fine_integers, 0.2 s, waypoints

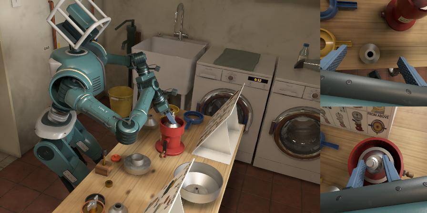R 500 -102 165, 56 5 -83, 9 -100 0, 38. L 393 100 189, 36 -25 -90, -57 -82 0, 110. Base. Camera 370 -1428 914, 4 89 -46, 100 -1 7
50015,-10229,16489,-29761,-1352,-9121,3778,39343,9993,18941,28045,-8836,6388,11000,0,0,0

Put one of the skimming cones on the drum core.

50029,-10230,16462,-29767,-1355,-9107,4581,39395,10086,18937,28047,-8786,6339,11000,43,17,4
